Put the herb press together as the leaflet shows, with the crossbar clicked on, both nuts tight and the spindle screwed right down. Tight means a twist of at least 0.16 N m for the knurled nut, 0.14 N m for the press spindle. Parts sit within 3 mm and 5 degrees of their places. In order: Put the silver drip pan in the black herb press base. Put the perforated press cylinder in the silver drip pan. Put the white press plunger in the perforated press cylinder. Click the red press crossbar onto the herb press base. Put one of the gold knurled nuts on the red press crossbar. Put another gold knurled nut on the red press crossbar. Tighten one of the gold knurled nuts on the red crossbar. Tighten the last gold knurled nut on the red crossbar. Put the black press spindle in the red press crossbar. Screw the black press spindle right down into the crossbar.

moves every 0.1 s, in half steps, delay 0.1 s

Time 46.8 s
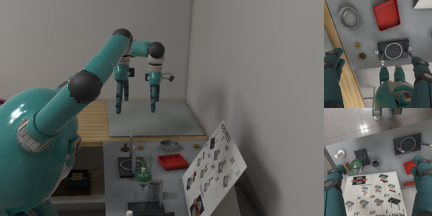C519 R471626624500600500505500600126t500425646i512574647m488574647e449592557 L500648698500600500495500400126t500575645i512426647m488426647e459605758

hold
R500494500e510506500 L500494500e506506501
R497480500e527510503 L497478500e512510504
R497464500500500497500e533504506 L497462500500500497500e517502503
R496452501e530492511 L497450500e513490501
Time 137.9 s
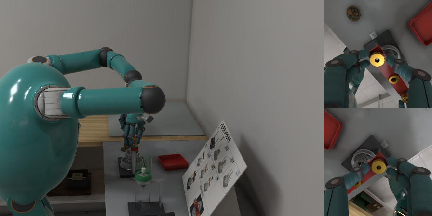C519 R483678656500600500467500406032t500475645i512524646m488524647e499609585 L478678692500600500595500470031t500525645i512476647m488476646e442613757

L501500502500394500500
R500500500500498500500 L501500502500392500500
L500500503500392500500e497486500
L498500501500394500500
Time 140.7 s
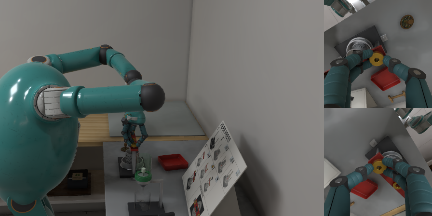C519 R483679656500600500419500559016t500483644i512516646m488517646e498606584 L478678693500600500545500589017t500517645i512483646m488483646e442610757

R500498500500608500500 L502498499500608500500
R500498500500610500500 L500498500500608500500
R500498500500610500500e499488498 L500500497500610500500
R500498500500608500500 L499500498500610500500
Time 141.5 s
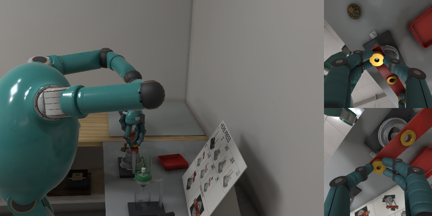C519 R482679656500600500566500575016t500483644i512515646m488517646e498604584 L478678692500600500585500448017t500517645i512484646m488483646e442614757

R501498502500610500500 L499498498500608500500
R501498502500608500500 L497498500500608500500
R501498502500608500500 L498500501500610500500
R501498502500610500500e498490501 L498500501500610500500
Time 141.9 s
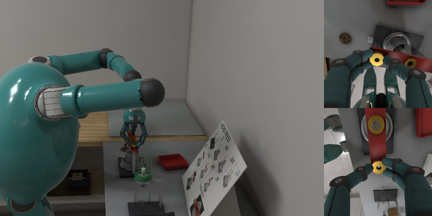C519 R482679656500600500600500492016t500483644i512515646m488516646e498603586 L478678692500600500508500400017t500517645i512484646m488483646e443615758

R501498502500610500500 L498498501500610500500
R501498502501610502500 L498498501501610502500
R501498502503602500500 L498500501501608502500
R500498500502562499500 L498498501498608501500
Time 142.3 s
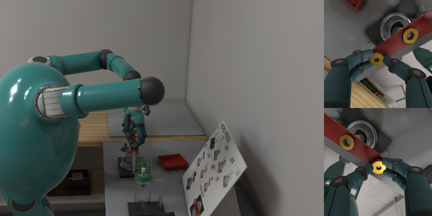C519 R482679656500600500562501422016t500483644i512515646m488516646e497602586 L477678692500600501432500427017t500517645i512483646m488483646e443616758

R500498500500520500500 L498498501498608501500
L498498501500610500500
L501498502500610500500
L501498502500608500500
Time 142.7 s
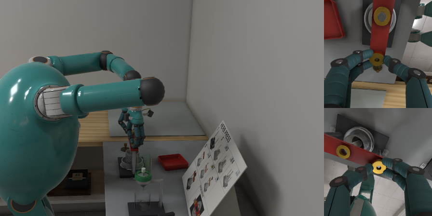C519 R482679656500600500555501416016t500483644i512515646m488516646e497602586 L477678692500600500400500491017t500517645i512483646m488483646e442617758

L501498502500608500500
L501498502498610501500
L501498502498602501500
L500498500500564500500
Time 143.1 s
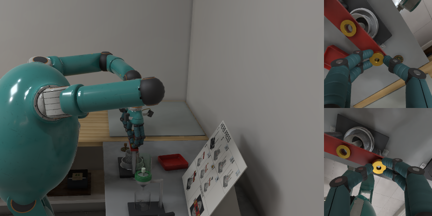C519 R482679656500600500555501416016t500483644i512515646m488516646e497602586 L477678693500600500425500567017t500517645i512483646m488483646e442618758

hold
hold
L500498500500500500500
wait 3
R500496500
L500496500
hold
hold
Rt500517493i500487495m500486495 Lt500488495i500510497m500510497
R500496500499496498500t500506498i500496499m500495499 Lt500496499i500503499m500503499
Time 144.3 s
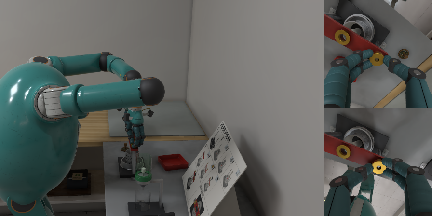C519 R482679656500600500555501416016t500483645i512515646m488517646e497602586 L477678693500600500439500579017t500517645i512483646m488483646e442618758

R500496500499494498500t500499500i500501500m500501500 Lt500501500i500499500m500499500
R500496500500492500500t500498500i500502500m500502500 Lt500502500i500498500m500498500
R500498500500484500500t500497499i500503499m500503499e498492501 Lt500503500i500497500m500497500
R500500500500470500500t500497499i500504499m500503499 Lt500504500i500496500m500496500e500492500
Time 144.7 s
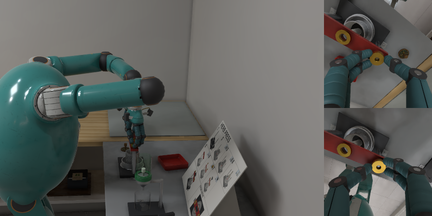C519 R482678656500600500560500420021t500480645i512518646m488519647e497601586 L477677693500600500439500579022t500520645i512481647m488481647e442618758

R499500498500440500500t500495500i500505500m500504500 Lt500505500i500495500m500496500
R499500498500412500500t500497501i500505501 Lt500503500
R499500498500398500500t500498501 L499500498500498500500t500502500
R499500498499396498500 L500500500500496500500
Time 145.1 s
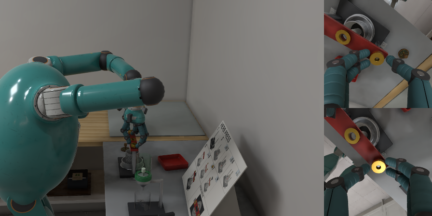C519 R482678656500600500592500460030t500476645i512522646m488523646e497602585 L477677693500600500439500579030t500524645i512477647m488477647e442617758

R499500498499396498500m500501500e500502500 L500500500500494500500
R499500498500396500500 L500500500500492500500
R502498499500396500500 L500500500500484500500
R502500499499396498500 L500500500500470500500
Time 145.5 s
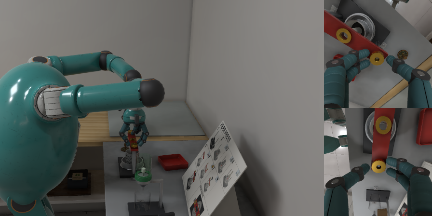C519 R482678656500600501593500538031t500475645i512523647m488524647e497603585 L477677693500600500434500575031t500525645i512476647m488477647e442617758

R502500499499396498500e500500500 L499498498500442500500
R500500497498394501500 L499498498500414500500
R502498499500396500500 L499500498500400500500
R502500499499396498500 L499500498502398499500
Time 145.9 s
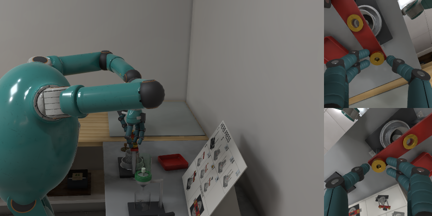C519 R482678656500600500528500596031t500475645i512523647m488524647e498604584 L477677692500600500403500524031t500525645i512476647m488477647e442617758

R503500500499396498500e501500502 L499500498502398499500
R501500502500396500500 L502498499500398500500
R501500502500396500500 L502500499500398500500e502490499
R502500499499394498500 L502498499500398500500
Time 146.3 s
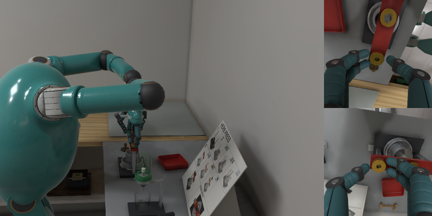C519 R483678656500600500460500592031t500475645i512523647m488524647e498605584 L477677692500600500410500457031t500525645i512476647m488477647e442616758

R502500499499394498500 L502498499500398500500
R500498503500396500500e500500500 L502500499500398500500
R500500503500396500500 L500500500502398499500
R501500502499396498500 L500500500502398499500
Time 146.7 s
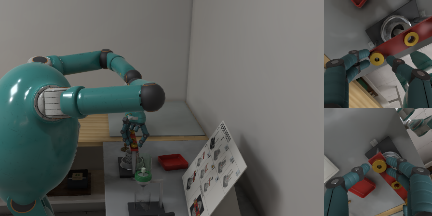C519 R483678656500600500407500536031t500475645i512523647m488524647e498606584 L477677692500600500465500406031t500525645i512476647m488477647e443615758

R501500502499396498500 L502500499500400500500
R500498503500396500500e501500502 L503500500500400500500
R498500501500396500500 L503500500500398500500
R498500501499396498500 L501500502500398500500e499488498
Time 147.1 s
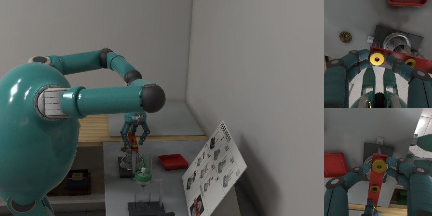C519 R483678656500600500409500458031t500475645i512523647m488524647e498607584 L478677692499600500541500409031t500525645i512476647m488477647e443614757

R498498501499396498500 L501498502502398499500
R500500500500402500500 L501498502502398499500
R500502500500440500500 L501502502500398500500
R500500500500480500500 L501500502500398500500
